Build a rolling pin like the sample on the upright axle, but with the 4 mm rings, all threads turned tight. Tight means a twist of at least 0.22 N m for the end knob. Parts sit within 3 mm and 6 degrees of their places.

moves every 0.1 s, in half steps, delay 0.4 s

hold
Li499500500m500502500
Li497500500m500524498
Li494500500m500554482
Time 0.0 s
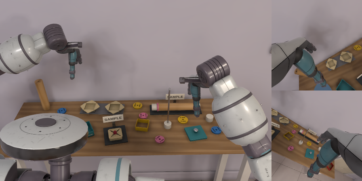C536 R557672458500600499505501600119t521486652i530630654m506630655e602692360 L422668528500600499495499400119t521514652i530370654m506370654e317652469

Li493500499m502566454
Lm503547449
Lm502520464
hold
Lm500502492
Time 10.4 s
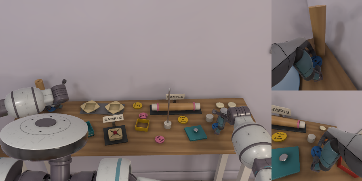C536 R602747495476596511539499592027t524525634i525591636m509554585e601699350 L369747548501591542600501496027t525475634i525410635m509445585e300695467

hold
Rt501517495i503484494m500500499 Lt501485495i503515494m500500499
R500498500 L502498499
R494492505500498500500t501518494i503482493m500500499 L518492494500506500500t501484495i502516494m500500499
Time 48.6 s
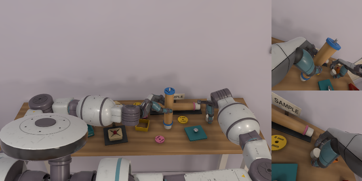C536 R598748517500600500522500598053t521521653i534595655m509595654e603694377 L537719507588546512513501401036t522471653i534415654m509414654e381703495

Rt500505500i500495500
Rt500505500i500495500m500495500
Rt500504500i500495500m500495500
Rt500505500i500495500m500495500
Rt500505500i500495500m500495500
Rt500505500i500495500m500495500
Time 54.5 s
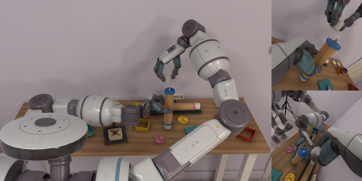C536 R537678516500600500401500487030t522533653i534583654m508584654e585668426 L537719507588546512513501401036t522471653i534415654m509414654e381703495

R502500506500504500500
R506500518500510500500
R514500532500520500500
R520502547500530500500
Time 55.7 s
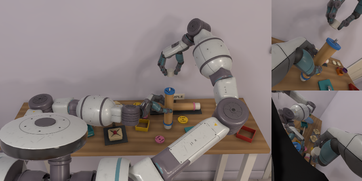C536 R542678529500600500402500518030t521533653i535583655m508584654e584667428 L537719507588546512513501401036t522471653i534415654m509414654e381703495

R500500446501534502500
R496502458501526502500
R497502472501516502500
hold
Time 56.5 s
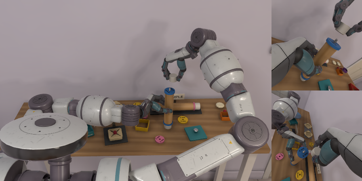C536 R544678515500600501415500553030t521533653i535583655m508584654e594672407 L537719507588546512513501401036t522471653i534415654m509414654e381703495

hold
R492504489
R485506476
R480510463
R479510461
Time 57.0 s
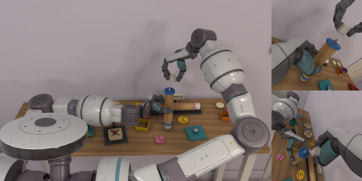C536 R544678515500600500416500554030t521533653i534583655m509584654e594672407 L537719507588546512513501401036t522471653i534415654m509414654e381703495

R482514469
R489516481
R495518494
R500516500
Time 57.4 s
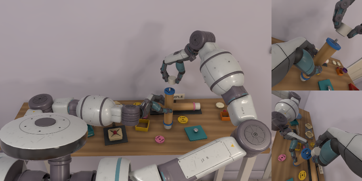C536 R541679511500600500416500554030t521533653i533583655m509584654e596673404 L537719507588546512513501401036t522471653i534415654m509414654e381703495

R501516502
R501514502
hold
hold
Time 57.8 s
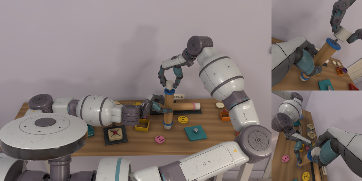C536 R539682506500600500416500554030t521533653i533583655m509584654e597675400 L537719507588546512513501401036t522471653i534415654m509414654e381703495

hold
R500506500
R500508500500504500500
R501508502500516500500
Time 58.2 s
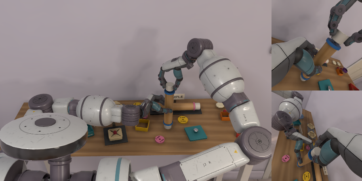C536 R539684506500600500416500554030t521533653i533583655m509584654e597676399 L537719507588546512513501401036t522471653i534415654m509414654e381703495

R501504502500532500500e506510481 Lt501463488i498519494m499519493
R501504502500560500500
R502506499500584500500
R500506500500596500500t506537487
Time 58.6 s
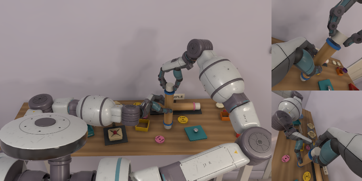C536 R538685506500600500417500556030t521533653i533583655m509584654e598676399 L537719507588546512513501401036t522471653i534415654m509414654e381703495

R500506500500600500500e504504485
R501506502500600500500
R501506502500602500500
R498506501499604498500
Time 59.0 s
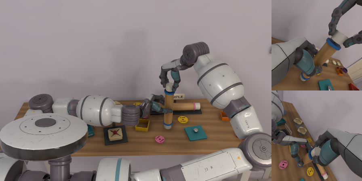C536 R538685506500600500448500586030t520533653i533583654m509584654e599677394 L537719507588546512513501401036t522471653i535415654m509414654e381703495

R498506501499610498500e478454558
R500506503499614498500
R500506503499614498500
R500506503496602498500
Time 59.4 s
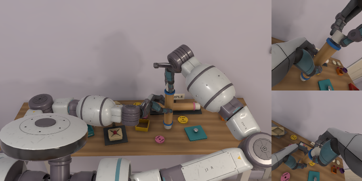C536 R538685506499600500515500599030t521533653i533583654m509584654e599676393 L537719507588546512513501401036t522471653i535415654m510414654e381703495

R498506501498562497500
R501506502498524497500
hold
hold
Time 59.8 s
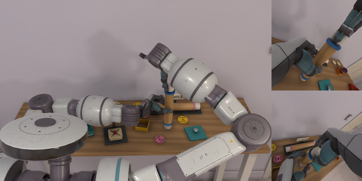C536 R538685506499600501579500562030t521533653i533583654m509584654e594666405 L537719507588546512513501401036t522471653i535415654m509414654e381703495

hold
R500506503t505534489i498481494m499484494
Rt502516496i499491498m500493498e498492497
R501506502498500501500t500499500i499500500m500499500
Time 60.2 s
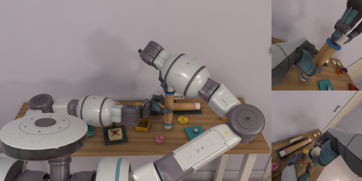C536 R538685506500600501589499546030t521533653i533583654m509583654e590661411 L537719507588546512513501401036t522471653i535415654m510414654e381703495

R500506503498498501500i499501500m500501500e497484492
R500506503500484500500e503486478
R500504503500466500500t500501500i500501500m500501500
R500504500500436500500t500499500i500502500m500502500
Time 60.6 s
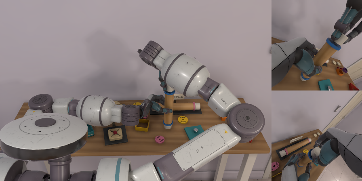C536 R538685506501600501589499546032t521532653i534583655m509584654e590660411 L537719507588546512513501401036t523471653i535415654m510414654e381703495

R502502499500408500500t500494500i500505500m500506500
R504502499501392502500t500493500i500506500m500508500
R503498498501390502500t500496500i501504500
R504498499501392502500m500501500
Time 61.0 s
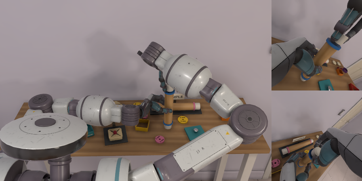C536 R538685506501600500581500559036t521530653i533585655m509586654e590658408 L537719507588546512513501401036t523471653i535415654m509414654e381703495

R503498500501396502500m500498500
R504500502502400503500t500501500
R504500502502402503500e504524499
R504500502500402503500
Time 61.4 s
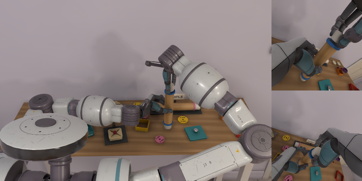C536 R538686506501600499522501598048t521524653i534591655m509594654e597668395 L537719507588546512513501401036t523471653i535415654m510414654e381703495

R502500503498400501500
R501498504498398501500
R501500504498394501500
R502500503498390501500e473478582
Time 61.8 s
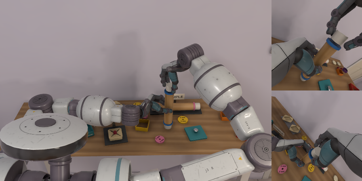C536 R538686506501600500454500589046t521525653i534591655m509591654e599674390 L537719507588546512513501401036t523471653i535415654m510414654e381703495

R501500504498388501500
R500502503497388500500
R498502504499390498500
R498500504499400498500e455482590
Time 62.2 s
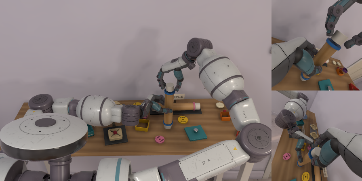C536 R539686506501600500407501538046t521525653i534591655m509591654e597671399 L537719507588546512513501401036t523471653i535415654m510414654e381703495

R500500503499424498500
R500500503496448498500e470478544
R500500500498460497500e471440518
R498500501498462497500e464408504
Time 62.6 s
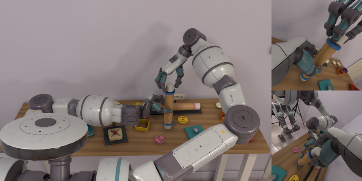C536 R539686506499600502407500464046t521525653i534591655m509591654e589667417 L537719507588546512513501401036t523471653i535415654m510414654e381703495

R498498501499462498500e458394496
R501500502499470498500e460412497
R501500502502484499500
hold
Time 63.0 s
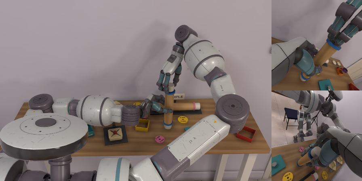C536 R539686506499600500426500433046t521525653i534591655m509591654e583661426 L537719507588546512513501401036t523471653i535415654m509414654e381703495

hold
R501502502499500498500
hold
hold
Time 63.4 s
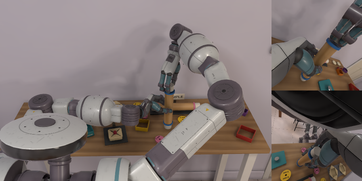C536 R538686506500600501439500421046t521525653i534591655m509591654e577645425 L537719507588546512513501401036t523471653i535415654m510414654e382703495

hold
R503500500t500502500i500498500m500499500
Rt500505500i500494500m500495500
Rt500505500
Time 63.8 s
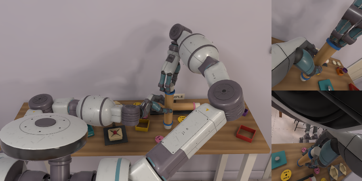C536 R538686506500600500439500421046t521525653i534591655m509591654e576645425 L537719507588546512513501401036t523471653i535415654m510414654e381703495

Rt500505500i500494500m500495500
Rt500505500i500494500m500495500
Rt500499500i500499500m500495500
Rt500501500i499498500m500499500
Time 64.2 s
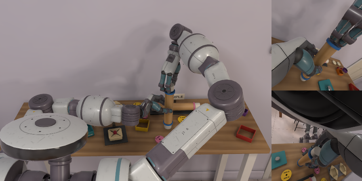C536 R539686506500600500439500421040t521528653i534587655m509588654e576645425 L537719507588546512513501401036t523471653i535415654m510414654e381703495

Rt501514497i499492498m500495498
Rt503527493i498486496m499490496
Rt503528491i498485495m499488495
R501502502500504500500t503528492i498484496m499487496
R500500500500540500500
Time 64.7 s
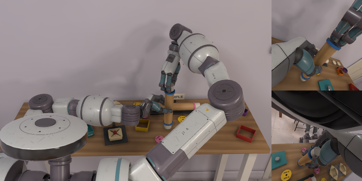C536 R539685506500600500439500421034t521530654i534584655m509584655e576645425 L537719507588546512513501401036t523471653i535415654m510414654e381703495

R500500500500582500500t503528491i498483495m500487495
R503500498501608502500t504531490i497483495m500487495
R505500496502616503500t505534488i497482494m499485494
R502500499502616503500t505538486i496480493m499484493
R500500500502616503500t506538486m499483493 Lt502463488
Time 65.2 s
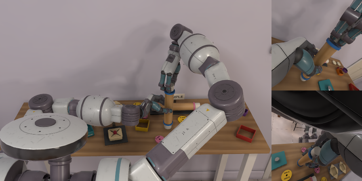C536 R538686507501600500432501427030t521533653i535583655m508582654e577645424 L537719507588546512513501401036t523471653i535415654m510414654e381703495

R499500498502610503500
R499500498502606503500
R500500500502600503500
R498500501504594502500
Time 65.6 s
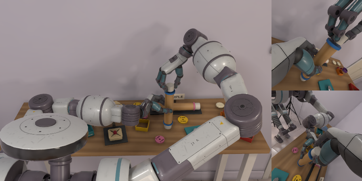C536 R539686506502600499400502494029t520533653i534582655m508582654e587649406 L537719507588546512513501401036t523471653i535415654m510414654e381703495

R497500500503590500500
R497500500503590500500e499482454
R498500501503590500500
R497500502503590500500
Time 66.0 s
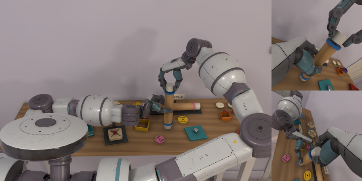C536 R539686506501600499422501562029t520533653i534582655m508582654e594654389 L537719507588546512513501401036t523471653i535415654m510414654e381703495

R497500502502590499500
R497500502502592499500
R497502502502596499500
R497502502502600499500
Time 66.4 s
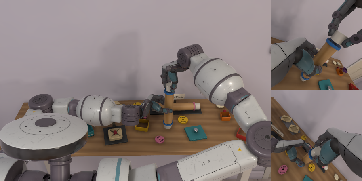C536 R539686506500600499472501596029t520533653i534582655m508582654e594651380 L537719507588546512513501401036t523471653i535415654m510414654e381703495

R497502502500604500500
R498502504499610498500e402394572
R498502504499586498500e433440571
R500502503500546497500
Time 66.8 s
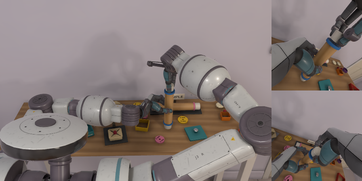C536 R538686506499600500534501594029t519533653i534582655m508582654e585633379 L537719507588546512513501401036t523471653i535415654m510414654e381703495

R503502500
hold
hold
Rt507534488i498481494m500485494
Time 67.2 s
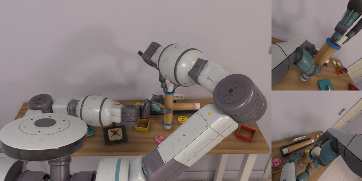C536 R538686506499600500586500551029t519533653i534582655m508582654e569614390 L537719507588546512513501401036t523471653i535415654m510414654e381703495

Rt505522494i498488497m500491497
Rt501507499i499496499m500497499
Rt499500500i499500500m499500500
Rt500499500i500501500m500501500
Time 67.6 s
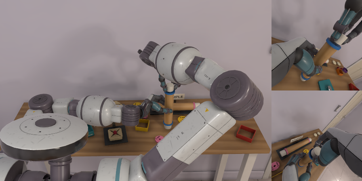C536 R538686506500600501589500546029t519533653i534582655m508582654e568613392 L537719507588546512513501401036t523471653i535415654m510414654e381703495

R500502503500496500500
R500502503500482500500t501500500i500501500m500501500
R501502502500464500500t500497500i500503500m500503500
R503502498498432501500t501493500i499507500m500507500
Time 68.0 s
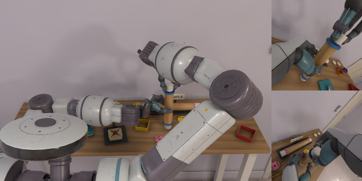C536 R538686506500600500589500546032t519532653i534584655m508583654e567613392 L537719507588546512513501401036t523471653i535415654m510414654e381703495

R504500499500408500500t501492499i500506499m501509499
R506500498501398502500t501496500i500503500m501506500
R504500499501400502500t501500500m501501500
R503502500501406502500m501497500
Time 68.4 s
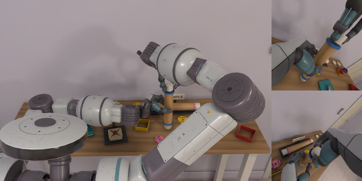C536 R538686506500600500583500556036t520530653i534586655m508586654e571616390 L537719507588546512513501401036t523471653i535415654m509414654e381703495

R501502502501408502500m500497500
R503500500501410502500
R503500500501412502500
R504500502500412500500
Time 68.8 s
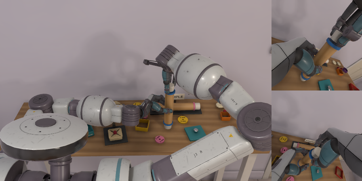C536 R538686506500600499532500595049t521524653i534591655m509594654e587637380 L537719507588546512513501401036t523471653i535415654m510414654e381703495

R502500503498410501500
R502500503498408501500
R501502502498406501500
R501502502498400501500
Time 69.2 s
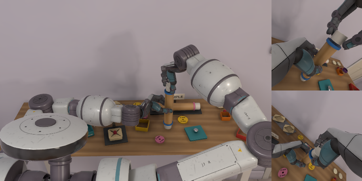C536 R538686506501600500471500596046t521525653i534591655m509591654e595653380 L537719507588546512513501401036t523471653i535415654m510414654e381703495

R500500503498396501500
R499500506497392500500
R499500506497390500500
R498502504497388500500
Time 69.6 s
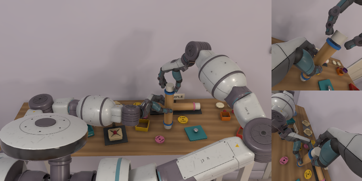C536 R539686506501600501420500560046t521525653i534591655m509591654e594655388 L537719507588546512513501401036t523471653i535415654m510414654e382703495

R498502504497388500500
R497502502498388497500
R497500502498404497500
R497500502498442497500
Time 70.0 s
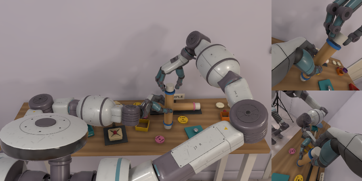C536 R539686506500600501400500492046t521525653i534591655m509591654e588649406 L537719507588546512513501401036t523471653i535415654m510414654e382703495

hold
hold
hold
hold
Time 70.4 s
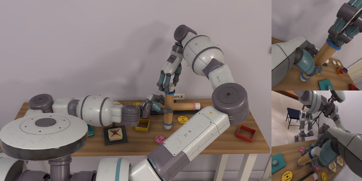C536 R538686506499600502432500427046t521525653i534591655m509591654e578645423 L537719507588546512513501401036t523471653i535415654m510414654e382703495

Rt500501500i500497499
Rt500504500i500494499m500496500
Rt500505500i500494500
Ri500496500m500496500
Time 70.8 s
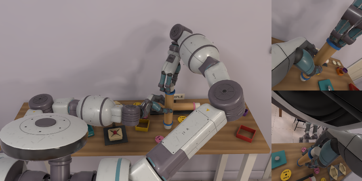C536 R539686506500600501439500421046t521525653i534591655m509591654e577645425 L537719507588546512513501401036t523471653i535415654m510414654e381703495

Rt500504500i500495500m500496500
Rt500504500i500501500m500496500
Rt500501500i500501500m500496500
Rt500499500m500496500
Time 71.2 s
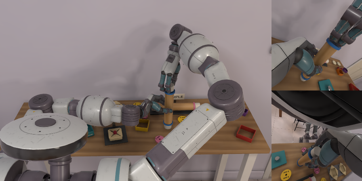C536 R539686506500600500439500421039t521528653i534586654m509588654e576645425 L537719507588546512513501401036t523471653i535415654m510414654e381703495

Rt501510498i499493499m500496499
Rt502524494i498487497m500491497 Lt500463488i496519494m499518494
R501500502500502500500t502524493m500491496
R501500502500536500500t502527492i498487496m500489495
R502500499500578500500i498486496
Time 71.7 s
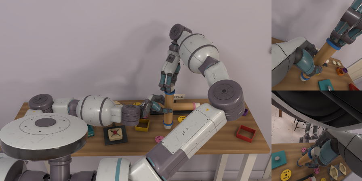C536 R538686506500600500439500421034t521530653i534586655m509583655e576645425 L537719507588546512513501401036t523471653i535415654m510414654e381703495

R503500498498608501500t503530491i498484496m499487495
R505500496500616503500t504533488i498483495m499485494
R502500499502616503500t505536487i498482495m499484494
R499500498502616503500
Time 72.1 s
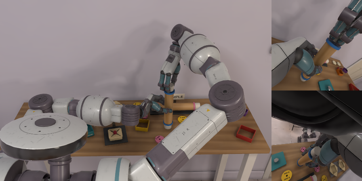C536 R538686507501600500428501431030t521533653i534584654m509582654e577645424 L537719507588546512513501401036t523471653i533415654m510414654e381703495

R499500498502612503500m499484493
R499500498502606503500
R500500500502600503500
R498500501502596503500
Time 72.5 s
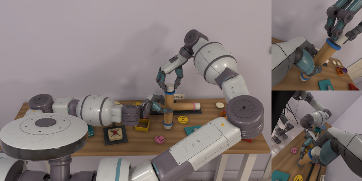C536 R539686506501600499400501501029t521534653i534584655m509582654e587648407 L537719507588546512513501401036t522471653i533415654m510414654e381703495

R498500501503592500500
R497500500503590500500
R497500500503588500500
R498500501503590500500
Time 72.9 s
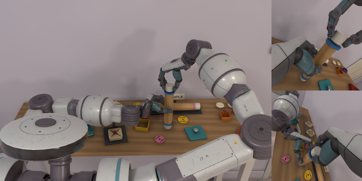C536 R539686506500600499426501567029t521534653i534584655m508582654e594654389 L537719507588546512513501401036t522471653i533415654m510414654e381703495

R497500502502590499500e470430490
R497500502502592499500i497481494
R497500502500596500500
R498500504500600500500
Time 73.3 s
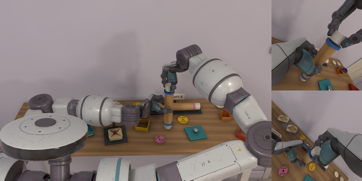C536 R538686506499600499478501597029t521534653i534584655m508582654e594652380 L537719507588546512513501401036t522471653i533415654m510414654e381703495

R498502504499604498500
R498502504500610497500
R498500504500590497500e415418567
R498500504500550497500
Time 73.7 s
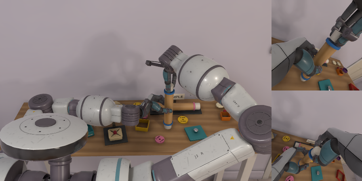C536 R538686506499600500541501591029t521534653i534584655m508582654e586636379 L537719507588546512513501401036t522471653i533415654m510414654e381703495

R502502503499516498500
hold
hold
hold
